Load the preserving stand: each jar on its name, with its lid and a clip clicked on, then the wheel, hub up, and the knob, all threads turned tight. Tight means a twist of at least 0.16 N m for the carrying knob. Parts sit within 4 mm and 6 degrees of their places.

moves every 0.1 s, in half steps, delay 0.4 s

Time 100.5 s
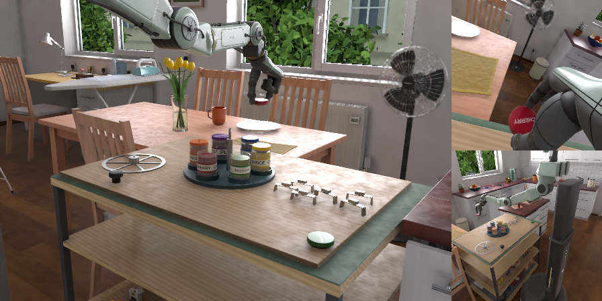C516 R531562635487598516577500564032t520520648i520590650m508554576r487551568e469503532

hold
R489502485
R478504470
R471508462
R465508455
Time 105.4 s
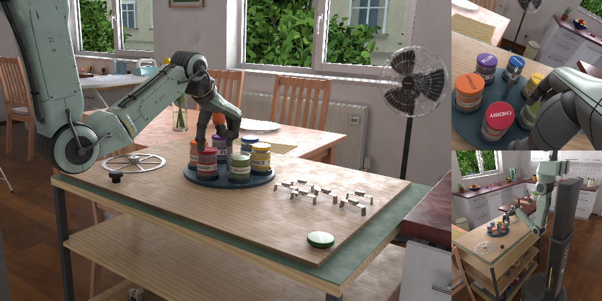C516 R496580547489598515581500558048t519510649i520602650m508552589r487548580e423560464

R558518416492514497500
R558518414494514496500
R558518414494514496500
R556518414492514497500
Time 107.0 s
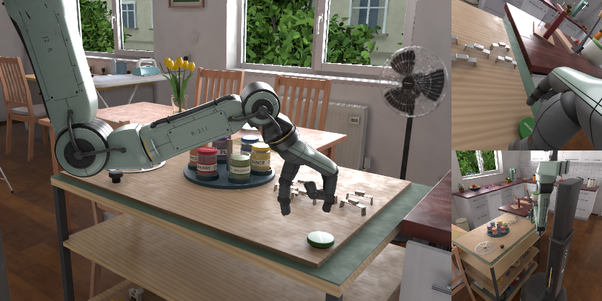C516 R547595471499600502598501520048t519510649i520602650m508552589r487548580e435558457

hold
hold
hold
R500510500
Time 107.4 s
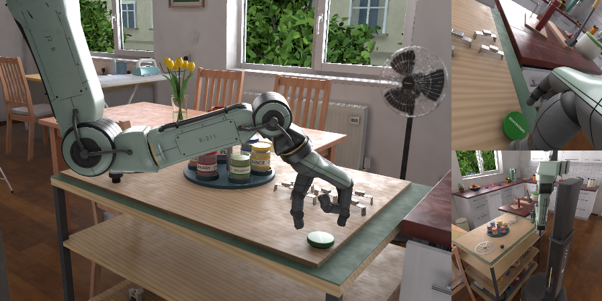C516 R552598464499600500599500517048t519510649i520602650m508552589r487548580e439558456

R500520500
R500526500
R502528502t500502500i500498500
R500526502t500506500i500495500
R500518500
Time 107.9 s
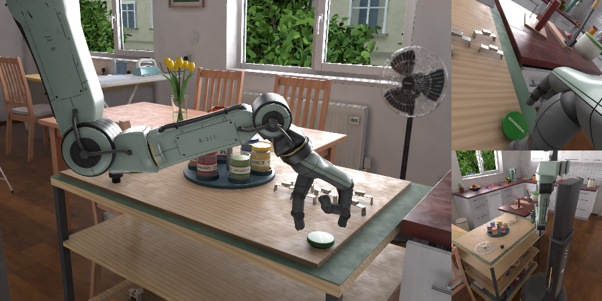C516 R552599464500600500599500517048t519510649i520602650m508552589r487548580e439558456

R500512500t500505500i500495500
R500506500t500504500i500495500
Rt500504500i500495500
Rt500504500i500495500
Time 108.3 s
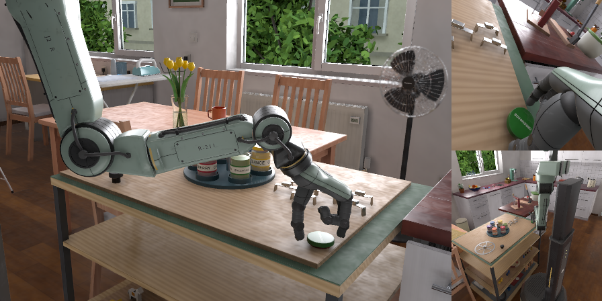C516 R552605464500600500599500517045t519512649i520600650m508552589r487548580e438558456

R500500500t500504500i500495500
Rt500504500i500495500
Rt500503500i500497500
Rt501510499i501490499m500500497r500500497
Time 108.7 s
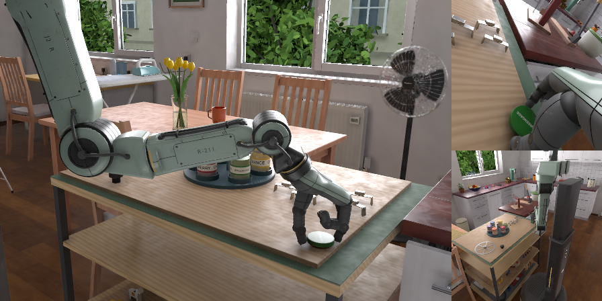C516 R552607464500600500599500517036t519518649i520594650m508552589r487548580e438558456

Rt501517497i502483497m500500496r500500496
Rt502519497i503481496
R498500502t502520497i503479496m500500496r500500496
R491494517m500500496
R483486537t502520496i502480496m500500496r500500497
R476478558500498500500m500500496r500501497
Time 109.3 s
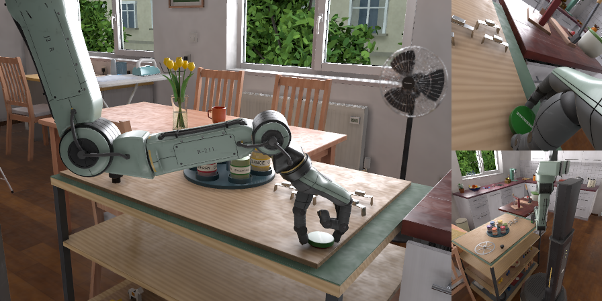C516 R552607464500600500599500517031t519521649i520590650m508552587r487548577e438558456

R466472576500496500500
R462470585500494500500m500500496r500501497
R461468589500494500500
R461470589500494500500m500501497r500501497
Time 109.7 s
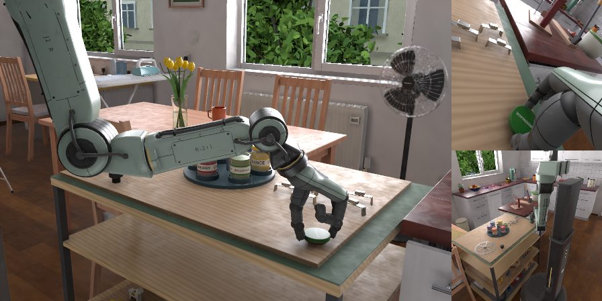C516 R550605468500600500599500517031t519521649i520589650m508552582r487548573e436558457

R462468587
R462468587502496502500
R462470587502494502500m500501499r500502499
R461468589502494502500
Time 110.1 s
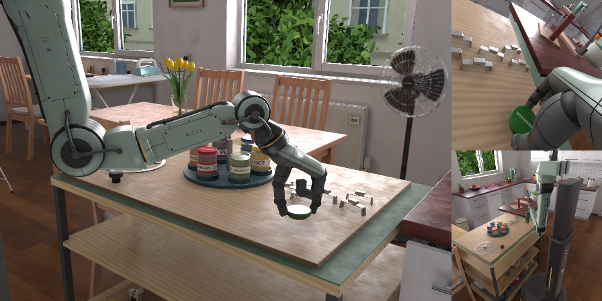C516 R542599486500600499598500520031t519521649i520589650m508552578r487550570e431559459

R461468589502494500500
R461468589500494500500
R462468587500494502500
R462470587502494502500
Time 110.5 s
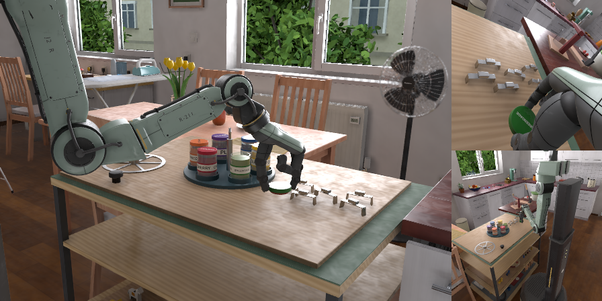C516 R533592506500600499597500524031t519521649i520589650m508553576r487551568e429559462

R461472589
R462476587500496500500
R464480584500494500500
R467492572502494502500
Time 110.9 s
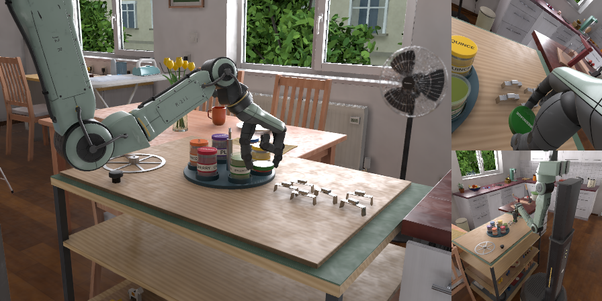C516 R524585526500600499596500528032t519521649i520589650m508554575r487552567e431558467

R474500558502496502500
R485510537
R493514518
R498512504
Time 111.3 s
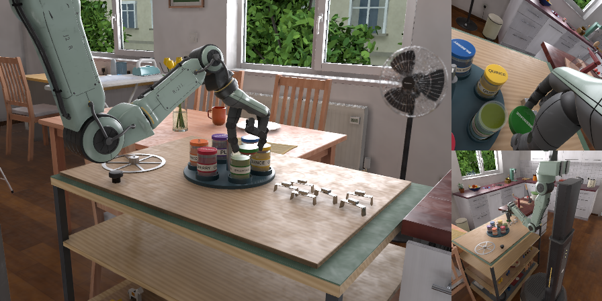C516 R516579545501600499595500531032t519521649i520589650m508554575r487552567e434557475

hold
R500500500
hold
hold
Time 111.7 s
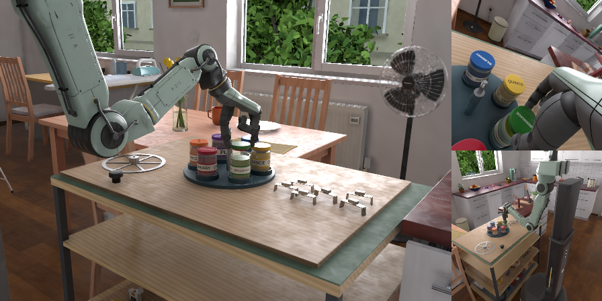C516 R512581554500600500594500533032t519521649i520589650m508554575r487552567e434556479

R500506498
R500514496
R500518498
R502516500t501515498i502485498
R500512500t500505499i500495499
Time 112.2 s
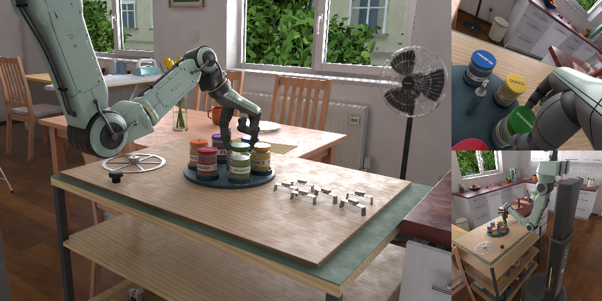C516 R512582554500600500594500533032t519521649i520589650m508554575r487552567e434556478

R500510500t500499500i500501500
R500506500
R500504500t500499500
R500504500i500501500
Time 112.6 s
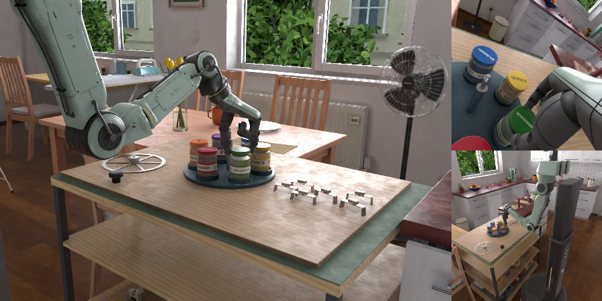C516 R512585554500600500594500533032t519521649i520590650m508554575r487552567e433556477

Rt500497500i500503500
Rt500494500i500507500m500499504r500498503
Rt500491500i500510500m500499507r500497507
Rt500493500m500501508r500497508
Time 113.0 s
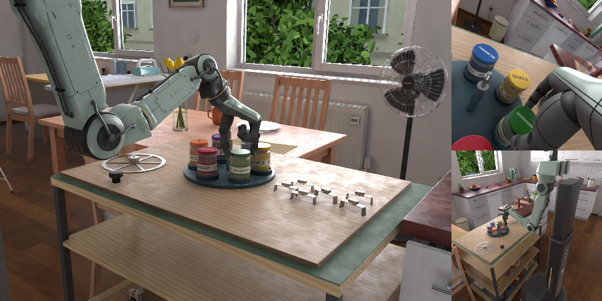C516 R512587554500600500594500533035t519519649i520591650m508554575r487552567e433557477

R500496500t500497500i500504500m500500507r500498508
R504480498m500500507r500499506
R510464495500502500500m500499505
R535460484500510500500m500499504
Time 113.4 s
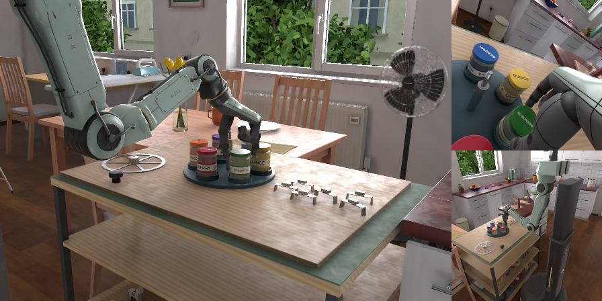C516 R512587554500600500594500533043t519514649i520598650m508553579r487550570e433557477

R564464475500520500500t500499500i500501500
R581486466500526500500t500498500i500502500
R589508462498528500500
R591516462498528500500
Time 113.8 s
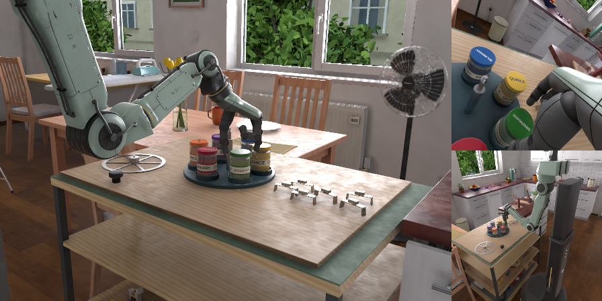C516 R513583553500600500595500532048t519510649i520602650m508553588r487548579e434556478

R591516462500528498500
R591518460500528498500
R591520460500528498500
R591518460500528498500
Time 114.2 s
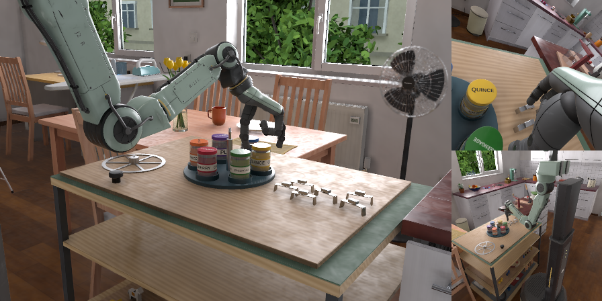C516 R530580546499600500599501514049t519509649i519603650m508552590r487548579e443553482

R591518462498528498500
R591518462498528498500
R589518462500528498500
R587518464500528498500
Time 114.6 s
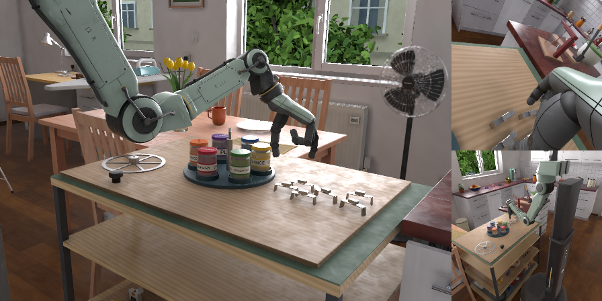C516 R550583538499600500600501493050t519509649i519604650m508552590r487548579e454548485

R583518466500526498500
R570518471500522496500
R554520478500516496500
R535520486498510498500
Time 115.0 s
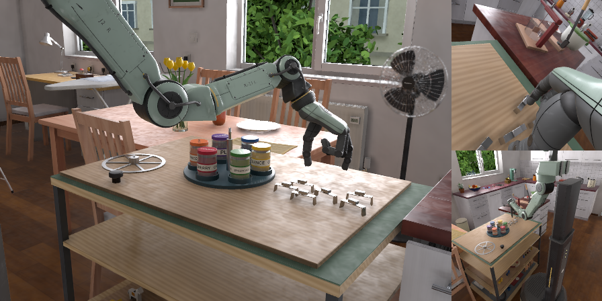C516 R570588529499600500596501472050t519509649i519604650m508552590r487548579e468540489

R519516493498506498500
R508510499
hold
hold
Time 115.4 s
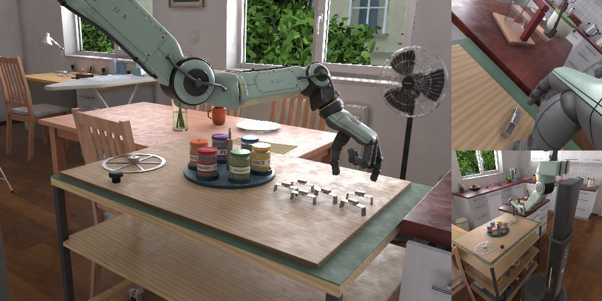C516 R586592523499600500590501456050t519509649i519604650m508552590r487548579e481529491

hold
hold
R500512500
R500526500
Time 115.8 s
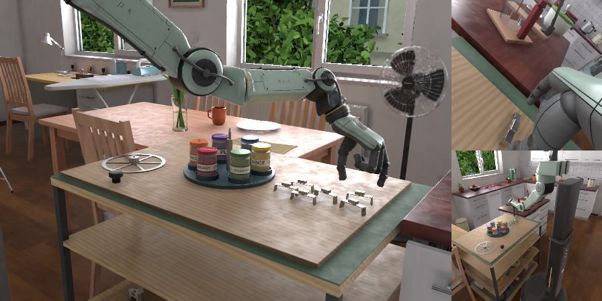C516 R589594522500600500588500453050t519509649i519604650m508552590r487548579e484525493

R498534500
R500536500t500503500i500499500
R500532500t500506500i500495500
R500526500
R500516500t501505500i500495500
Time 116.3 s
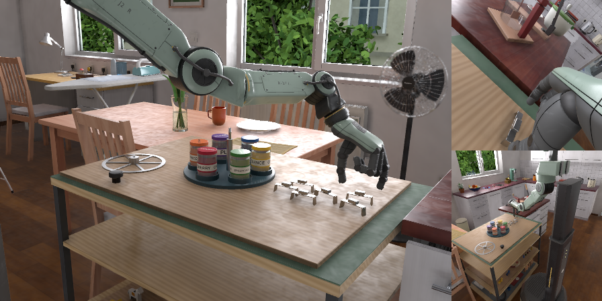C516 R589597522500600500588500453050t519509649i519604650m508552590r487548579e485524493

R500508500t500504500i500495500
Rt500504500i500495500
Rt500504500i500495500
Rt501506500i501494500
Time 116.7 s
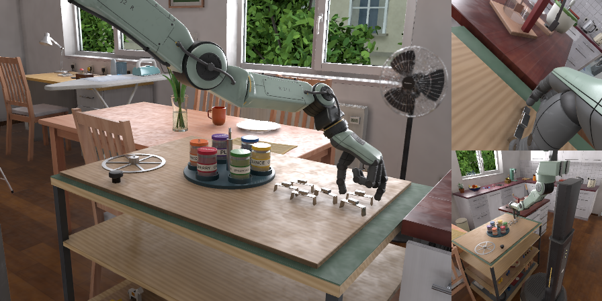C516 R589605522500600499588500453044t519513649i520600650m508552590r487548579e487522494

Rt501521497i502480497m500500497r500501497
Rt503534493i504467493m500499496r500500496
Rt503538491i505463491
Rt503539490i505461490m500500496r500500497
Rt503539490m500500496r500500497
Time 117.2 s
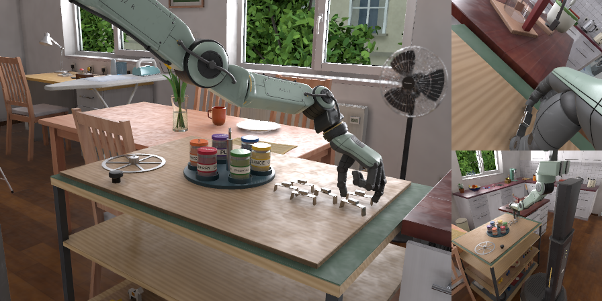C516 R589606522500600500588500453038t519516649i520596650m508552590r487548579e487521494

R498498502t504539490m500500496r500500497
R489488509500496500500m500500496r500501497
R477476518500492500500m500500496r500501497
R464468529500486500500
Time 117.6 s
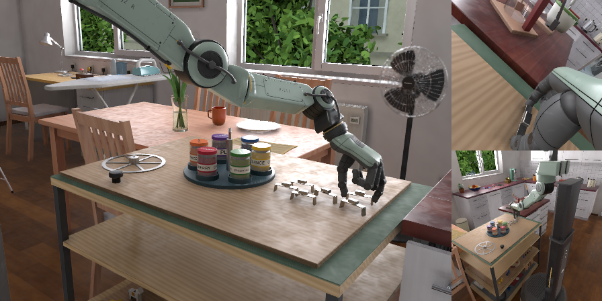C516 R589606522500600500588500453035t519519648i520595650m508552585r487549575e487521494

R455466537500482500500m500501497r500501497
R449468542500480502500
R438466550500476502500
R430462559500472500500t503539490m500501498r500502499
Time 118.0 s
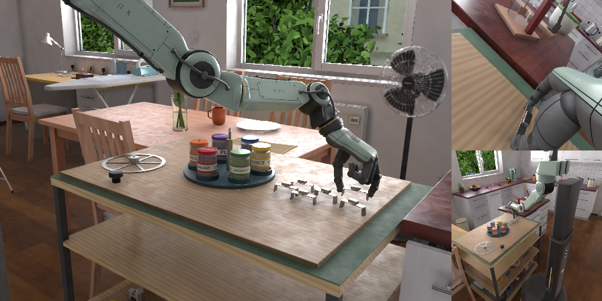C516 R585602525500600500590500457035t520519649i519595650m508552579r487549571e483526493

R423460563500472500500
R423458565500470502500
R423460565502470502500
R423462565502470502500
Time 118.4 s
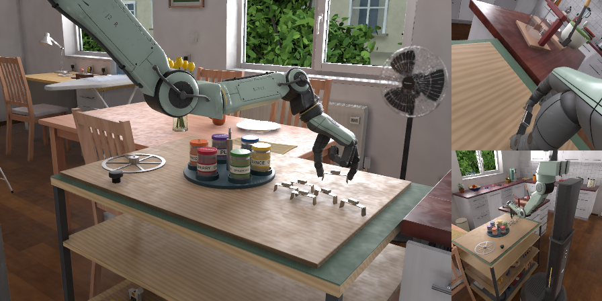C516 R573594535500600499596499474036t520519649i519595650m508553577r487550568e471536492

R423464565500470502500
R423462567500470502500
R423466567500470502500
R425472563500470502500
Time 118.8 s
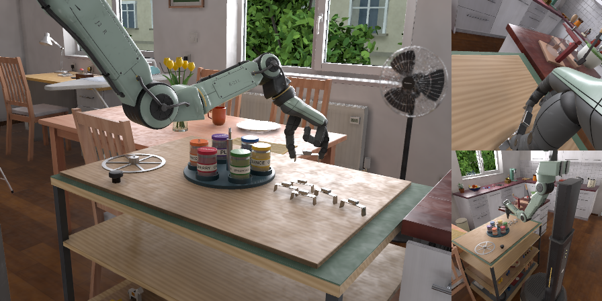C516 R555585549501600500600499496036t520519649i519595650m508553576r487552568e460543492

R434484555500474502500
R449494544500478502500
R466506530502486502500
R483514515502494502500
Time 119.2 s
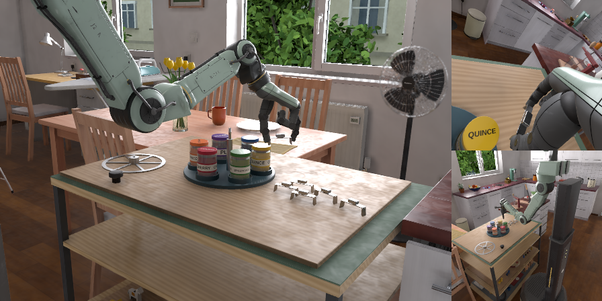C516 R538577563501600500598499519036t520519649i519595650m508553576r487552568e453546494

R494512506
R500504502500498500500t502539490m500501500
R500500500
hold
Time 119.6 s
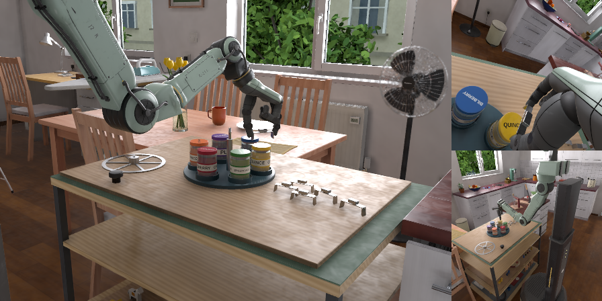C516 R528577571500600500595500532036t520519649i519595650m508553576r487552568e448547495

R500502500
R500508500
R500514498
R500520498
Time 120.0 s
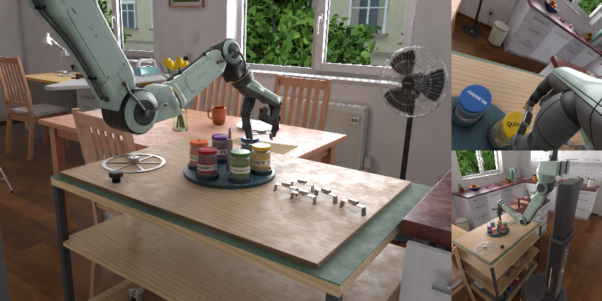C516 R527578572500600500594500534036t519519649i519595650m508554575r487552568e448547495

R500526500
R500526500
R500526500
R500526500
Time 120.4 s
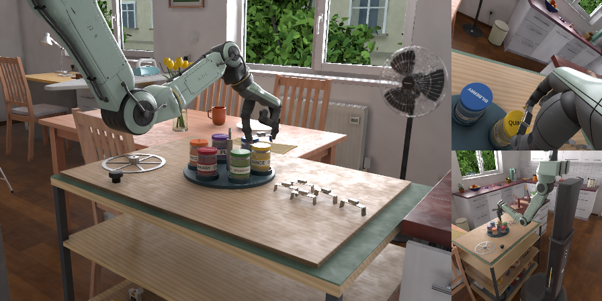C516 R527580572500600500594500534037t519519649i519595650m508554576r487552568e448547494

R500528500
R498532500
R498538498
hold
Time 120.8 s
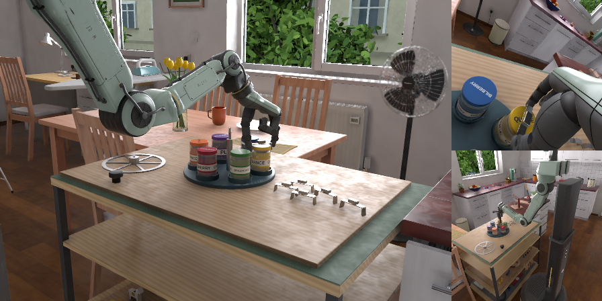C516 R527586572500600500594500534037t519519649i519595650m508554576r487552568e447548493

R500530498
R500518498
R498502498
R498492500
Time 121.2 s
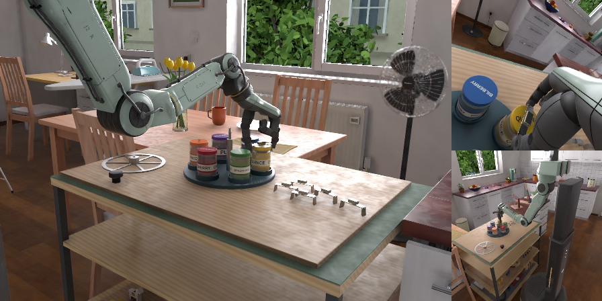C516 R527586572501600501594499534037t518519648i518595650m508554576r487552568e447548493

R500484500500500500500
R500482500
hold
hold
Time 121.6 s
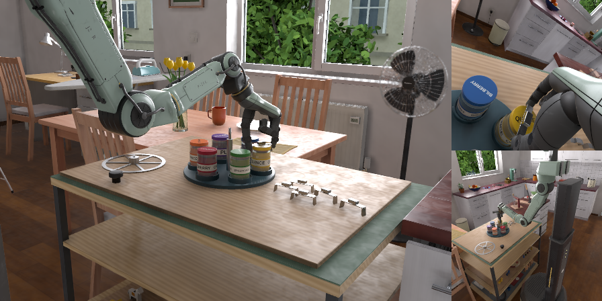C516 R527586572500600500594500533037t518519649i519595650m508554576r487552568e447548493

hold
R500504500
R500508498t503530494i504470494
R498506498t501510499i501490499
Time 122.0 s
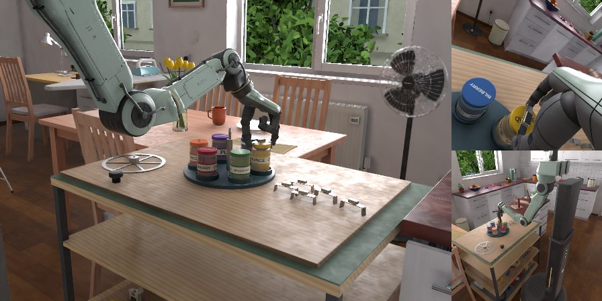C516 R527584572500600500594500533037t518519649i519595650m508554576r487552568e447548494

R500504500t500499500i500501500
R500504500
R500502500i500501500
Rt500500499
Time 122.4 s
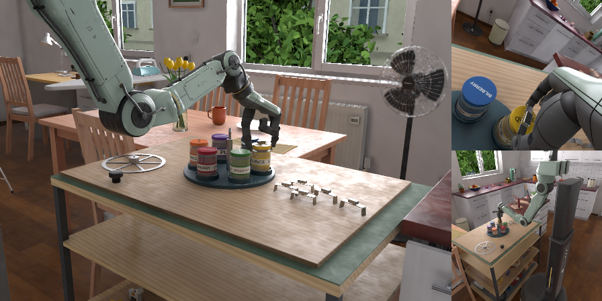C516 R527586572500600500594500533037t518518649i518595650m508554576r487552568e447548493

Rt500498500i500502500
R500502500t500493500i500506500m500499504r500498503
Rt501490500i501511500m500498508r500497507
Rt501494500i501507500m500498509r500497508
R500496498i501502500m500499509r500498507
R504482494i500498500m500500506r500499505
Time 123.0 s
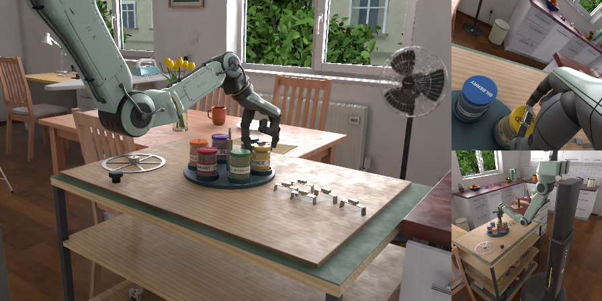C516 R527586572500600500594500533042t518515648i518598650m508554576r487552568e447548493

R513470483500496500500t500501500i500498500
R533470462500490500500m500501502r500500502
R550480441500488500500t500503500i500498500
R561496430500486500500t500506500i500495500m500500501
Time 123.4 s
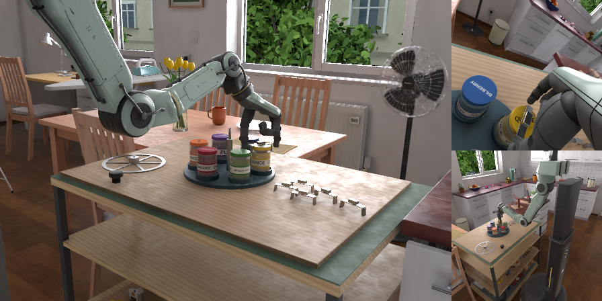C516 R528586572500600500594500533052t519507648i519606650m508552586r487548577e447548493

R564510424500484500500t500509500i500492500
R563518426500484500500t500511500i500490500
R561522426500484500500t500512500i500489500
R561526428500484500500t500510500i500489500
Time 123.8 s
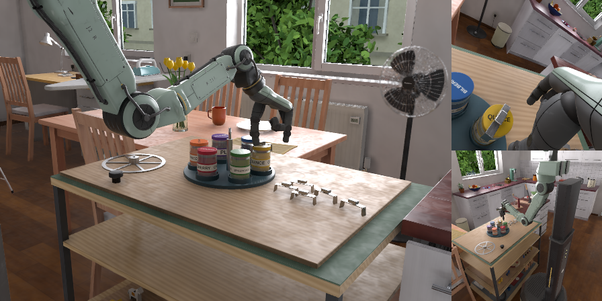C516 R536580562500600500591500540050t519509648i519603650m508553589r487548579e450548490

R561526428500484500500t501509500i501489500
R559526432500486500500t500509500i501489500
R555526436500488498500t500509500i500495500
R544526445500488498500t500502500i500495500
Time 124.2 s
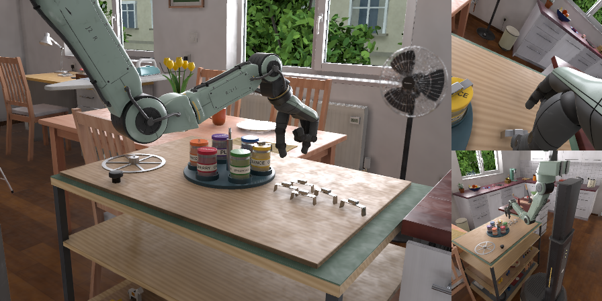C516 R550584545500600500585500552031t519522648i519591650m508552590r487548579e456549482

R535522458500490500500t500503500i500497500
R522518474t501502499i501495499
R511514487500498498500t502516496i503484495m500500497r500501498
R504508494t500501500i500499500m499500500r500500501
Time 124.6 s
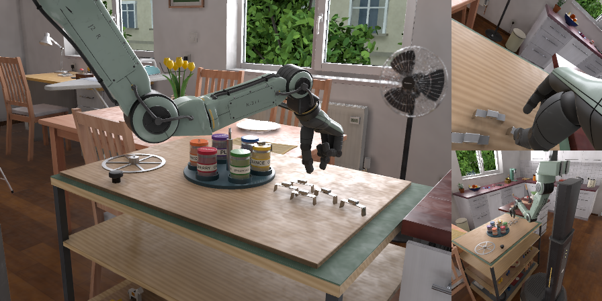C516 R563591531500600500579500561015t519532649i520581650m508552589r487548579e463547477

Rt500505499i500495499m500500499r500500499
Rt501512496i502488496m500500497r500500497
Rt499496501i499505501m500500501r500500501
Rr500500502
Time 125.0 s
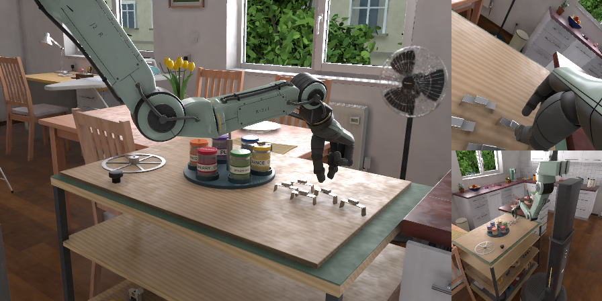C516 R567594525500600500577500564002t520540647i522570648m508552588r487549578e466545474

R500510500500504500500
R498520500500506500500
R498526500500504500500
R498528500t500503500i500499500
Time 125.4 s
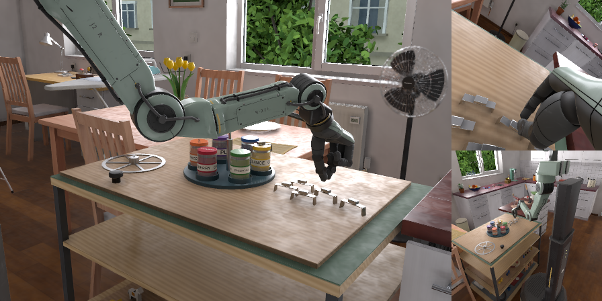C516 R567594525500600500577500564000t520543646i522569648m508552588r487548578e466545474

R498524500500502500500t500505500i500497500
R500518500
R500512500t500504500i500496500
R500506500t500503500i500496500
